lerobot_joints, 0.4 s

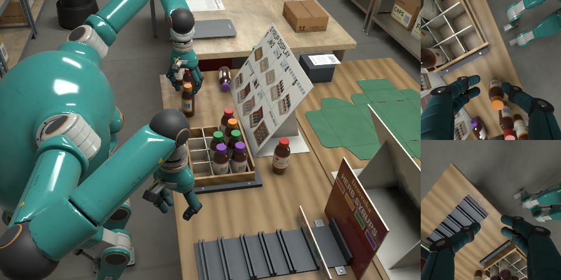R joints 144 125 -89 130 115 -106 -101, 311 -398 192, 0 0 -100, -76 66 0, 35, tips 0 -27 146, 12 25 147, -12 25 146. L joints 141 70 -89 125 -65 82 -128, 390 116 157, 1 -1 -100, -87 50 -2, 36, tips 0 27 145, 12 -26 147, -12 -26 146. Torso joints 366. Base. Camera 291 -908 856, 13 73 -67, 99 -17 1
{"right_j1.pos": 144.3, "right_j2.pos": 125.1, "right_j3.pos": -89.5, "right_j4.pos": 130.4, "right_j5.pos": 114.8, "right_j6.pos": -106.2, "right_j7.pos": -101.2, "right_grip.pos": 28, "right_thumb_x.pos": 0.0, "right_thumb_y.pos": -26.7, "right_thumb_z.pos": 145.7, "right_index_x.pos": 11.5, "right_index_y.pos": 25.1, "right_index_z.pos": 146.5, "right_middle_x.pos": -11.5, "right_middle_y.pos": 25.3, "right_middle_z.pos": 146.3, "left_j1.pos": 140.7, "left_j2.pos": 69.9, "left_j3.pos": -88.6, "left_j4.pos": 125.0, "left_j5.pos": -64.9, "left_j6.pos": 82.1, "left_j7.pos": -127.5, "left_grip.pos": 29, "left_thumb_x.pos": 0.0, "left_thumb_y.pos": 27.2, "left_thumb_z.pos": 144.9, "left_index_x.pos": 11.5, "left_index_y.pos": -26.1, "left_index_z.pos": 146.5, "left_middle_x.pos": -11.5, "left_middle_y.pos": -26.3, "left_middle_z.pos": 146.2, "t1.pos": 365.9, "forward.pos": 0.0, "left.pos": 0.0, "turn_left.pos": 0.0}

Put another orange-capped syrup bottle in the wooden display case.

{"right_j1.pos": 144.3, "right_j2.pos": 125.1, "right_j3.pos": -89.6, "right_j4.pos": 130.4, "right_j5.pos": 114.7, "right_j6.pos": -106.2, "right_j7.pos": -101.2, "right_grip.pos": 27, "right_thumb_x.pos": 0.0, "right_thumb_y.pos": -26.6, "right_thumb_z.pos": 145.8, "right_index_x.pos": 11.5, "right_index_y.pos": 25.2, "right_index_z.pos": 146.5, "right_middle_x.pos": -11.5, "right_middle_y.pos": 24.8, "right_middle_z.pos": 146.2, "left_j1.pos": 139.8, "left_j2.pos": 74.6, "left_j3.pos": -88.3, "left_j4.pos": 127.7, "left_j5.pos": -64.8, "left_j6.pos": 83.2, "left_j7.pos": -132.2, "left_grip.pos": 28, "left_thumb_x.pos": 0.0, "left_thumb_y.pos": 27.3, "left_thumb_z.pos": 144.9, "left_index_x.pos": 11.5, "left_index_y.pos": -26.2, "left_index_z.pos": 146.4, "left_middle_x.pos": -11.5, "left_middle_y.pos": -26.4, "left_middle_z.pos": 146.1, "t1.pos": 365.9, "forward.pos": -0.1, "left.pos": 0.1, "turn_left.pos": 0.0}
